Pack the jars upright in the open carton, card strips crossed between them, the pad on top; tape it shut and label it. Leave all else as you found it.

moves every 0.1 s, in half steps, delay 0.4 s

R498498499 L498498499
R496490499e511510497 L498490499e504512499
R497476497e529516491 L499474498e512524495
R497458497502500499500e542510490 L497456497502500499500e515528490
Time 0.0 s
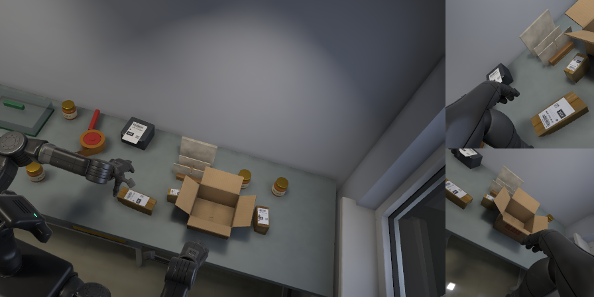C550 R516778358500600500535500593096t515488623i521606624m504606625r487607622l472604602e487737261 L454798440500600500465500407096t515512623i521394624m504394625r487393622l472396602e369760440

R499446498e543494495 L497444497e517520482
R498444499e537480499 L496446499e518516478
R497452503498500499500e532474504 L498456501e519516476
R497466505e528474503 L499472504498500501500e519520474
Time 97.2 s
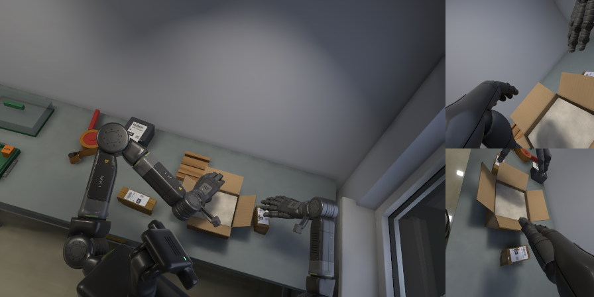C550 R603791402512599491427515566028t556604574i526640601m504654602r482645597l460622585e610765321 L535786428515593533441535427096t515521618i521393623m504391624r488389620l472398604e447724430

R501498498 L472506534490550514500t500489502i500505500m500505500r500505500
L473504530492548514500t500490501i500504500m500503500r500503500l500503501e480530505
L472506528492550514500t500491500e486554515
Ri500499500 L468508529490552514500t500499500i500501500m500501500e499558518
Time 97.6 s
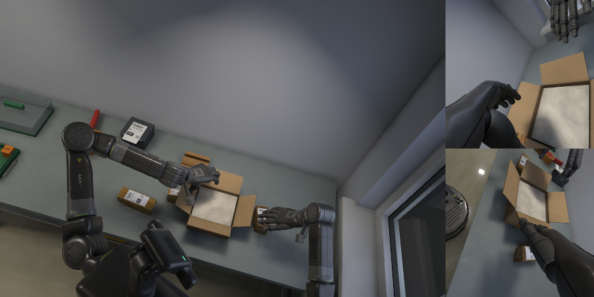C550 R604796396517598489420521556029t556604575i526641601m504654602r482645597l460622585e611767318 L528789437513598518411520460094t515514622i521405625m504405625r488405621l472404607e424729430

Ri500503496 L468508529490554516500t500494501i500504500m500502500
L474506522493544513500t500496500i500501500m500501500
Ri501505494 L484502512496532509500t500496500i500501500
L493500504497516503500t500502499i500499500m500499500
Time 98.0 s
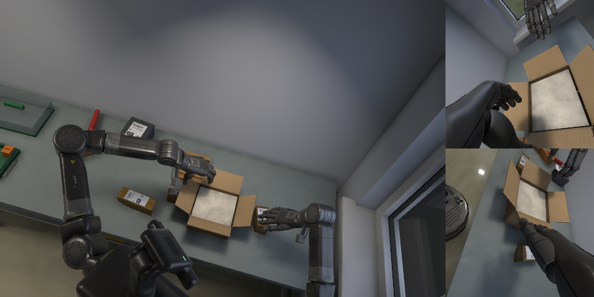C550 R604796396517598489420521557029t556603575i526641601m504654602r482645597l460622585e611767318 L523790443508599508401509491076t515501624i521411625m504411625r488410622l472409608e418734430

Lt500501500
R499498498i500499500 Lt500498500l500501500
hold
Ll501501501
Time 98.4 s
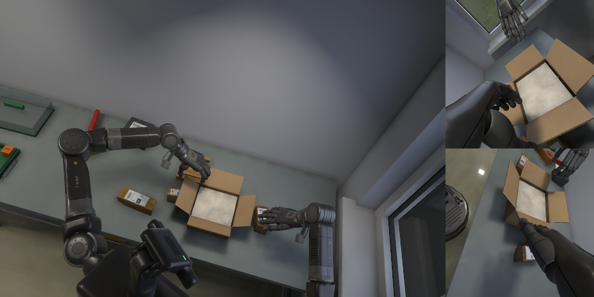C550 R604796396517598488420521557029t556603575i526641601m504654602r482645597l460622585e611767318 L518792448501600500402501520069t515496625i521413625m504412625r488411622l472409608e420741433

Ri500505494 Ll501501501
L499498498
Ll500499500
L501498496
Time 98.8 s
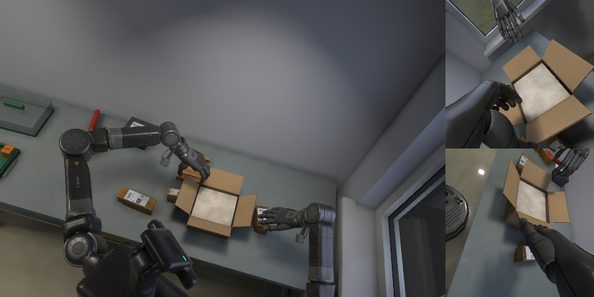C550 R604796396517598489420521557028t556603575i526638603m504654602r482645597l460622585e611767318 L517792448500600500403500523069t515496624i521412625m504411625r488411622l472410609e421742433

hold
Ri500499500
Ri501503496
hold
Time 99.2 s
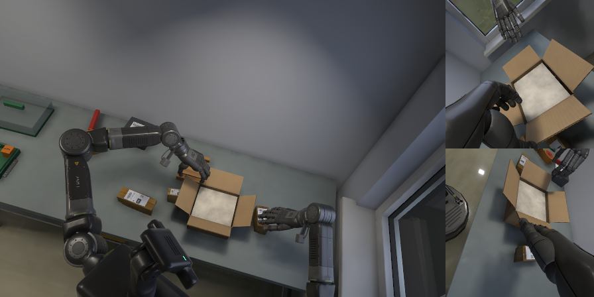C550 R604796396517598489420521557029t556603575i526640601m504654602r482645597l460622585e611767318 L517792448500600500403500523069t515495624i521412625m504411625r488411622l473411609e420742433

R499504498
R499518498
R499536498i500499500
R501554498i500503496
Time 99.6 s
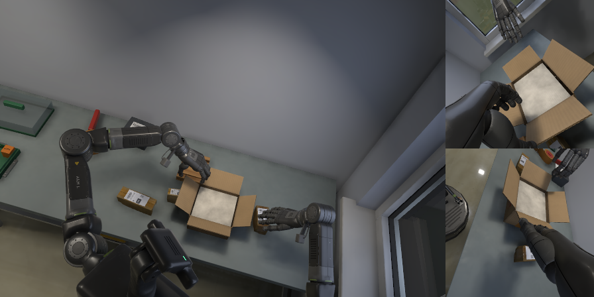C550 R604796396517598489420521557028t556603575i526639603m504654602r482645597l460622585e611767318 L518792448500600500403500523069t515495624i521412625m504411625r488411622l473409609e421742433

R494556500
R477538502e498514499
R459508508500500500500 L499502498
R450476510 L498518499
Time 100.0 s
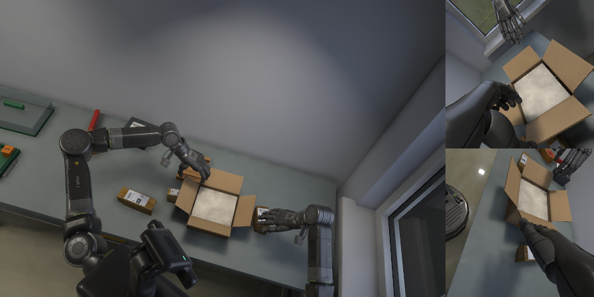C550 R604799396517598488420521557028t556603575i527640601m504654602r482645597l460622585e611769318 L518792448500600500403500523069t515495624i521412625m504411625r488411622l473409609e421742433

R445462512i500499500 L496538499
R441462513i501503496 L498556499
R434474514 L501564498
R430484515 L501564496e509522506
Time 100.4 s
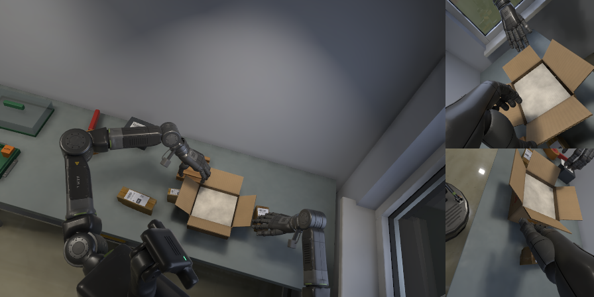C550 R600807397517598488420521557029t556603575i526641600m504654602r482645597l460622585e610772317 L518792448500600500403500523069t515495624i521412625m504411625r488411622l473409609e421742433

R430498515 L508542494e515512506
R432514513i500499500 L523504492e523498506
R439528513i500503496e488514522 L538472489e536484505
R447542511i500503496m502502497e488518515 L549460488
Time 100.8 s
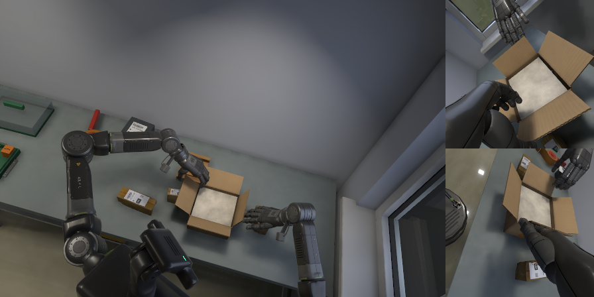C550 R589801400517598488420521557027t556603575i526640601m504652604r482645597l460622585e609771321 L518802448500600500403500523069t515495624i521412625m504411625r488411622l473409609e421746434

R461546508m502503496 L554462485t500498500
R470550503m502503495 L554478483
R483534502m502503496 L558484484t500497500
R492516498m502502498 L560496485t500496500
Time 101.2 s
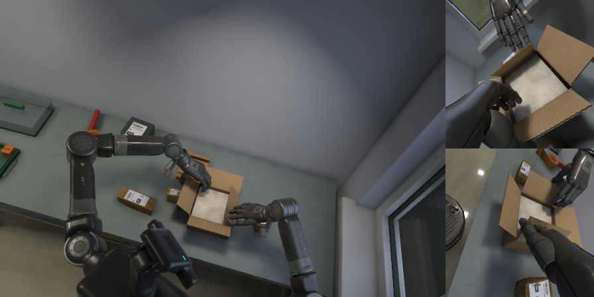C550 R575804403517598488420521557027t556603575i527639602m503651605r482645597l460622585e607773326 L521806447500600500403500523070t515497624i521412625m504411625r488411622l473409609e425746435

Rm502501499 L558506484
Rm502501499 L554520483e553502502
R501500498 L547532485t500496500
L538542489
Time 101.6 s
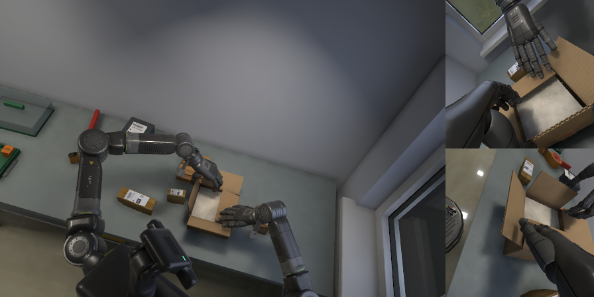C550 R569812404517598488420520557029t556603575i526640601m504654600r482645597l460622585e605777327 L532801445500600500403500523071t515497624i521412625m504411625r488411622l473409609e434743436

L527548491t500495501
L518542494t500495501
L509532496t500495501
Rm501500501 L502516499
